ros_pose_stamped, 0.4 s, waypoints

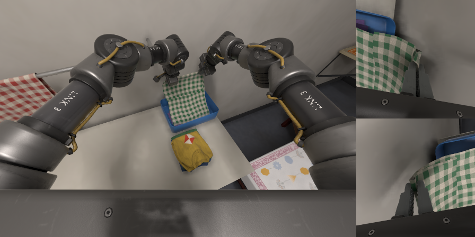R 819 -142 246, 49 20 -85, -79 -32 -53, 9. L 736 60 246, 50 20 -85, 78 32 53, 3. Base. Head 0 56. Camera 122 0 758, 56 0 -83, 0 -100 0
right_pose: {position: {x: 0.8187, y: -0.1418, z: 0.2461}, orientation: {x: -0.797, y: 0.537, z: -0.153, w: 0.230}}
right_gripper: {position: 0.0088}
left_pose: {position: {x: 0.7362, y: 0.0600, z: 0.2461}, orientation: {x: 0.534, y: 0.798, z: 0.230, w: 0.157}}
left_gripper: {position: 0.0025}
base: {forward: 0.0000, left: 0.0000, turn_left: 0.000}
head: {pan: 0.001, tilt: 0.977}

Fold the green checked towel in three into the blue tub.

right_pose: {position: {x: 0.8190, y: -0.1419, z: 0.2305}, orientation: {x: -0.798, y: 0.537, z: -0.155, w: 0.226}}
right_gripper: {position: 0.0051}
left_pose: {position: {x: 0.7356, y: 0.0604, z: 0.2309}, orientation: {x: 0.535, y: 0.799, z: 0.227, w: 0.153}}
left_gripper: {position: 0.0050}
base: {forward: -0.0001, left: 0.0000, turn_left: 0.000}
